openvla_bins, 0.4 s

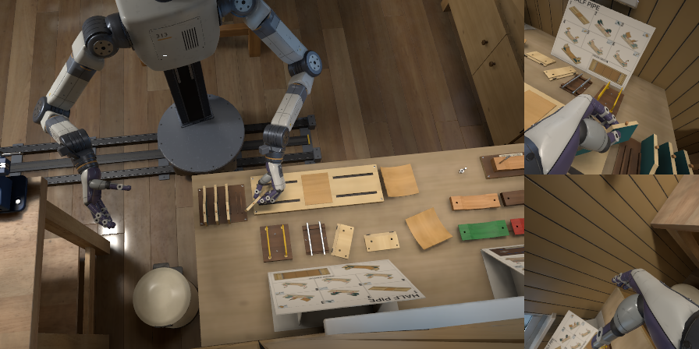R -406 90 1237, 90 44 -6, -44 90 2, 96, tips 15 -12 123, 21 106 124, 4 106 125, -13 107 122, -28 104 102. L -10 81 1500, -63 67 40, -68 -72 13, 4, tips 16 -36 124, 21 -55 126, 4 -55 125, -13 -53 121, -28 -51 109. Base. Camera 1528, 1 -35 -94

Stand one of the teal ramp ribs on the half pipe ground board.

128 128 128 128 128 128 255 128 128 128 128 128 128 128 128 128 128 128 128 128 128 128 155 128 132 137 150 199 0 128 128 128 128 128 128 128 128 128 128 128 128 128 128 128 128 128 128
